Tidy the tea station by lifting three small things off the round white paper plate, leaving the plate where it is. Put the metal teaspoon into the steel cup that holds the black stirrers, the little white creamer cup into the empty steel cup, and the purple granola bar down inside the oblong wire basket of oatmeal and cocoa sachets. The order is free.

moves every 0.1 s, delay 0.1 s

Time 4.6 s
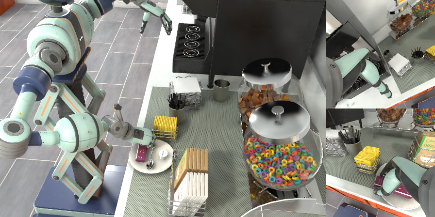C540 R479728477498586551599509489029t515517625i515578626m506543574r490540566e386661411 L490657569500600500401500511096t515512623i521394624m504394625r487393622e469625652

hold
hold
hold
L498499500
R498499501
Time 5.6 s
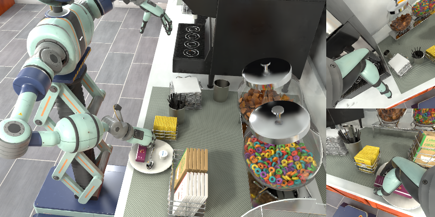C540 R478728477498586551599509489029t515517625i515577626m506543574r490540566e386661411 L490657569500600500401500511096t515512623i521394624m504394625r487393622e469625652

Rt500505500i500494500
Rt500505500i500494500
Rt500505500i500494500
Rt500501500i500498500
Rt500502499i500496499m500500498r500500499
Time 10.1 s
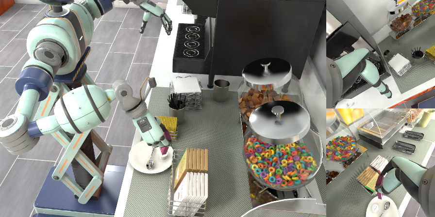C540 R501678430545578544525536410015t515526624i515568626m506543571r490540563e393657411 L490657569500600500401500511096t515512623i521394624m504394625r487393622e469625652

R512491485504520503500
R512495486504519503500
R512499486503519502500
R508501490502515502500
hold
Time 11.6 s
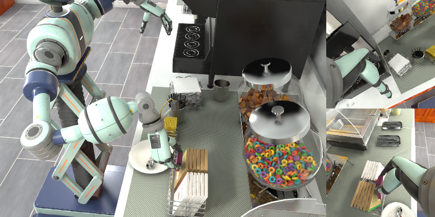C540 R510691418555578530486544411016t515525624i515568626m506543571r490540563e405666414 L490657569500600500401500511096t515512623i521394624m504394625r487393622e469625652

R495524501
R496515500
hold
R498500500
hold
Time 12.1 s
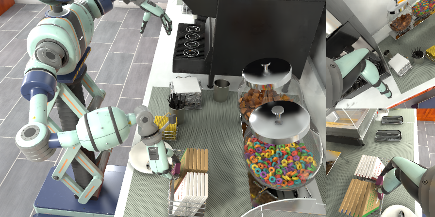C540 R509702418555578530486544411016t515525624i515569626m506543571r490540563e402666413 L490657569500600500401500511096t515512623i521394624m504394625r487393622e469625652

Rt501503500m500501499r500501499
Rt500502500i500498500m500500499
Rt500501500i500499500m500500501r500499500
Rt500500499i500501500m500499501r500499501
hold
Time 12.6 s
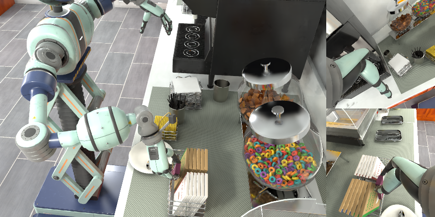C540 R509702418555578530486544411019t515523625i515570626m506543571r490540563e402666413 L490657569500600500401500511096t515512623i521394624m504394625r487393622e469625652

Rt500499500i500501500
Rt500499500i500501500
Rt500495500i500505499
Rt500493500i500507499m500501502r500500501
Rt500495500i500505499r500500502
Ri500502500m500501502r500500502
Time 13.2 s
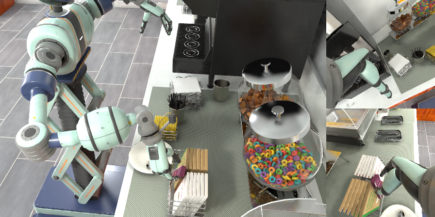C540 R509702418555578530486544411026t515518624i515575625m506543572r490540563e402666413 L490657569500600500401500511096t515512623i521394624m504394625r487393622e469625652

hold
Rm500500501r500500501
R498499499496500500500
R498500498489500501500
R498501492484500502500
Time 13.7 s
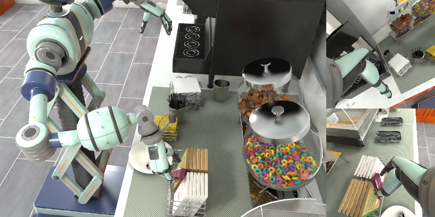C540 R508702418555579527486540409030t515516624i515578625m506544574r490540566e402666413 L490657569500600500401500511096t515512623i521394624m504394625r487393622e469625652

R497504483481500502500
R496505476480500502500
R494507472480500502500
R491501486485499502500
R486491511492497501500
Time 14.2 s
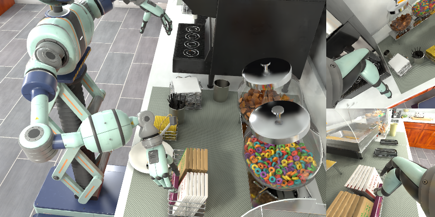C540 R507705406551586498485507401030t515516624i515578625m506544574r490540566e403668414 L490657569500600500401500511096t515512623i521394624m504394625r487393622e469625652

R481487533497494503500
R476491544499489505500
R475498549499486507500
R475503550499485507500
R477507551499484508500
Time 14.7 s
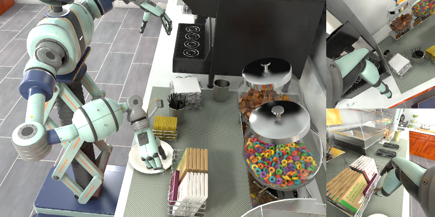C540 R497702426544590501502500400030t515516624i515578625m506544574r490540566e399665413 L490657569500600500401500511096t515512623i521394624m504394625r487393622e469625652

R478509551499484508500e515510504
R481511552499484508500e521513506
R484513551498484507500
R495518541498485507500
R509523525499487507500
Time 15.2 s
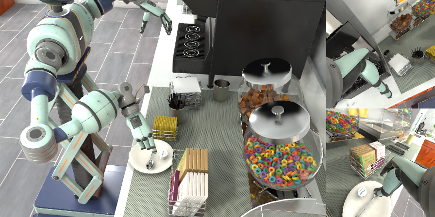C540 R487708453530595508530499405030t515516624i515578625m506544574r490540566e403669414 L490657569500600500401500511096t515512623i521394624m504394625r487393622e469624652

R514518511500491505500
R507508504
R500501500500499500500
R498499500
hold
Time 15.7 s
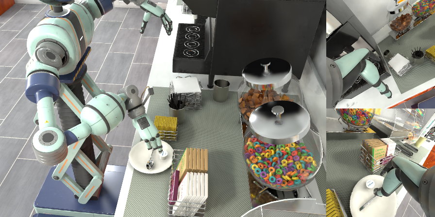C540 R491714457524597511540500408030t515516624i515578625m506544574r490540566e409674417 L490657569500600500401500511096t515512623i521394624m504394625r487393622e469625652

R505505502
R514514504
R516522504
R510524503
R503521501
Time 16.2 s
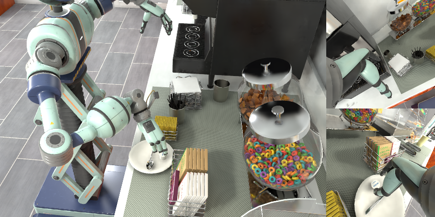C540 R497721458523597511540501408030t515516624i515578625m506544574r490540566e413678419 L490657569500600500401500511096t515512623i521394624m504394625r487393622e469625652

R498517501
R497513500
R498510500
R499507500
hold
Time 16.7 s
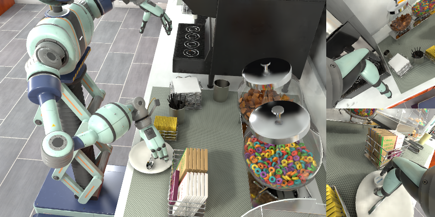C540 R497729459524597511540500408030t515516624i515578625m506544574r490540566e413681420 L490657569500600500401500511096t515512623i521394624m504394625r487393622e469625652

hold
hold
Rt500502500i500498500
Rt500505500i500495500
hold
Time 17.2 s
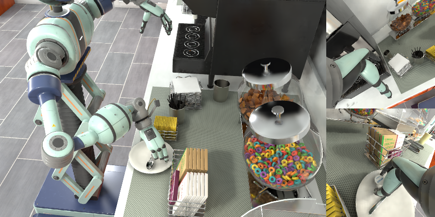C540 R497729459524597511540500408029t515517624i515577625m506544574r490540566e412682420 L490657569500600500401500511096t515512623i521394624m504394625r487393622e469625652

Rt500504500i500495500
Rt500504500i500495500
Ri500495500
Rt500504500i500495500
Rt500504500i500495500
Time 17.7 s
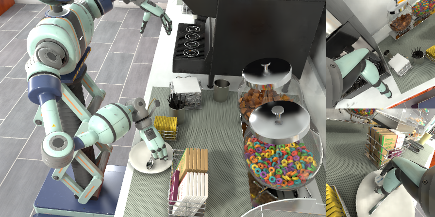C540 R497729459524597511540500408018t515523624i515569625m506544574r490540566e412682420 L490657569500600500401500511096t515512623i521394624m504394625r487393622e469625652

Rt500504500i500495500
Rt500501500i500498500
Rt500505499i501494498m500500499r500500499
Rt501510498i502490497m500500497r500500497
Rt501511497i502489497
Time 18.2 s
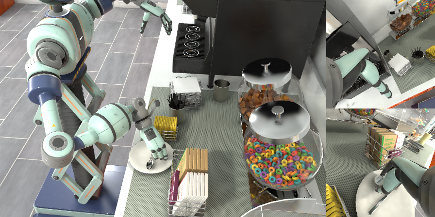C540 R497729459524597511540500408015t515525624i515566625m506544573r490540565e412682420 L490657569500600500401500511096t515512623i521394624m504394625r487393622e469625652

Rt501512497i501489497m500500497r500500497
Rm500500497r500500497
R499499500m500500497
Rm500500497r500500497
hold
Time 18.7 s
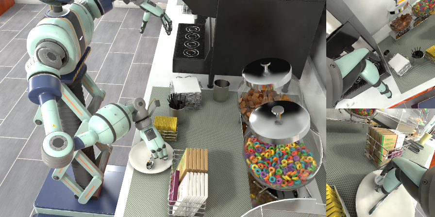C540 R497729459524597511540500408014t515526624i515566625m507544568r490540561e412682420 L490657569500600500401500511096t515512623i521394624m504394625r487393622e469625652

R499497500m500500497r500501497
R499487501
R501475504500499500500m500500497r500501498e514495503
R505466509500497500500e519493505
R509461515500493500500
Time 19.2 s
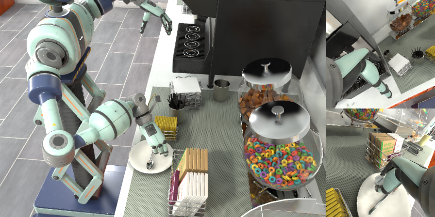C540 R498723460524597511541500409014t515526624i515566625m507544564r490541557e414680420 L490657569500600500401500511096t515512623i521394624m504394625r487393622e469625652

R515460522500489500500m500501499r500502499
R520462529500486500500
R524465534500484500500
R525469537500484500500
R526473539500484500500e540495524
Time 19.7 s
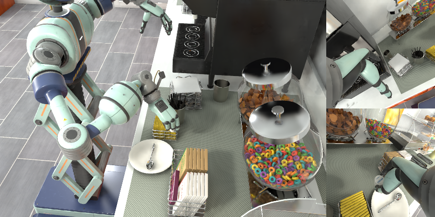C540 R508704473520597516561500421015t515526624i515566625m507545563r490543556e426677424 L490657569500600500401500511096t515512623i521394624m504394625r487393622e469624652

R527476540500484500500
R528480541500484500500
R529482542501484500500
R529484543501484499500
R529486543501484499500
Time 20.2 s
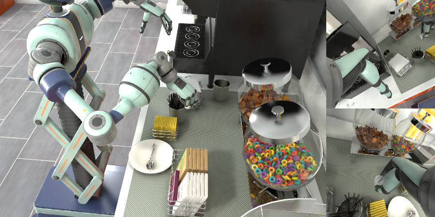C540 R523693495514597521581501441015t515526624i515566625m507545563r490543556e444674436 L490657569500600500401500511096t515512623i521394624m504394625r487393622e469625652

R529489544500484499500
R529491544500484499500e529492537
R529493544500484499500
R529494543500484499500
R530497544500484500500
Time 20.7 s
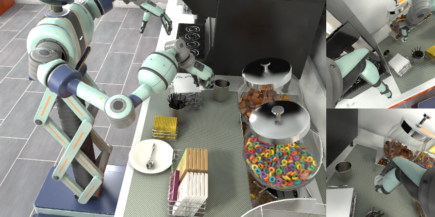C540 R540688518508597524594500467015t515526624i515566625m507545563r490543556e458670453 L490657569500600500401500511096t515512623i521394624m504394625r487393622e469624652

R530499544501485500500
R529502544501485499500
R528506544500484499500
R528510543500484499500
R525515539500485499500
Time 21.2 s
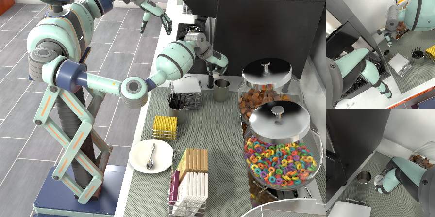C540 R556689541500597525600501496015t515526624i515566625m507545563r490543556e468667474 L490657569500600500401500511096t515512623i521394624m504394625r487393622e469624652

R518524530501486499500
R511527521501488499500
R504519509500493499500
R499507501500498499500
hold
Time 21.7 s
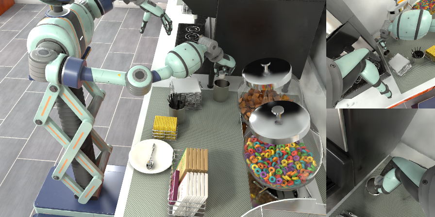C540 R565699553495597525599501516015t515526624i515566625m507545563r490543556e471667493 L490657569500600500401500511096t515512623i521394624m504394625r487393622e469624652

hold
R498508503
R500518506501500499500e502498520
R499521505e502498518
R499515499e501496513
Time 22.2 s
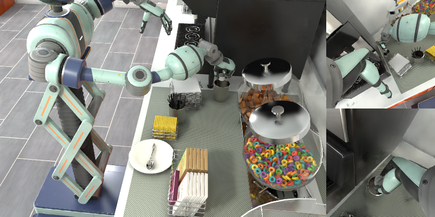C540 R565704554496597526599500516015t515526624i515566625m507545563r490543556e471668494 L490657569500600500401500511096t515512623i521394624m504394625r487393622e469624652

R496512498e501499513
R495509498e501499514
R495506500
hold
hold
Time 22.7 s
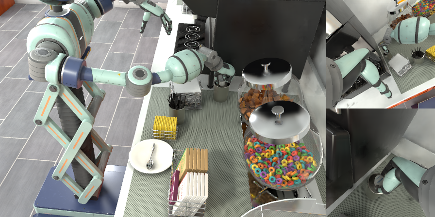C540 R566710554496596526599500515015t515526624i515566625m507545563r490543556e471667493 L490657569500600500401500511096t515512623i521394624m504394625r487393622e469624652

hold
Rt501509498i501492498
Rt500503500i500497500
Rt500499500i500501500
hold
Rt500499500
